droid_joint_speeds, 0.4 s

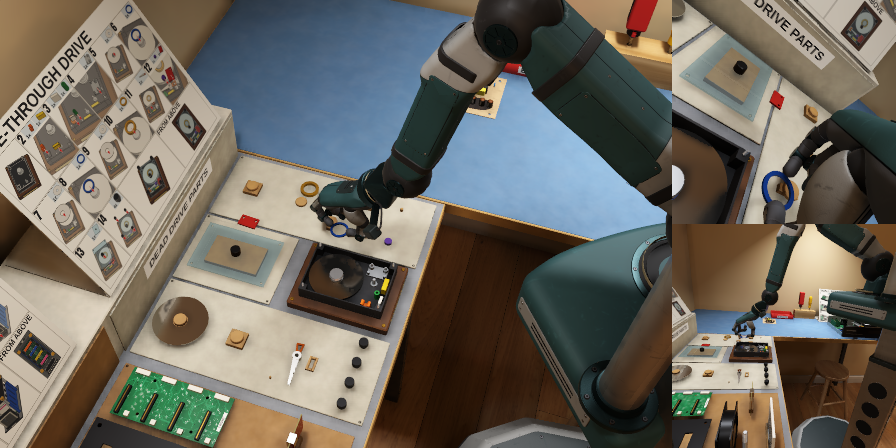R joints -38 53 113 -24 0, 466 337 49, 0 0 -100, 79 62 0, 16, tips 17 24 107, 17 67 108, 6 44 65. Torso joints 740. Base. Camera -340 606 1145, 59 -19 -79, -31 -95 0

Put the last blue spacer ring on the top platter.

[-0.29, -0.04, 0.21, -0.16, -0.01, 0.99, 0.000, 0.000, 0.000, 0.000, 0.000, 0.000, 0.000, 0.000, 0.000, 0.000, 0.000, 0.000, 0.000]
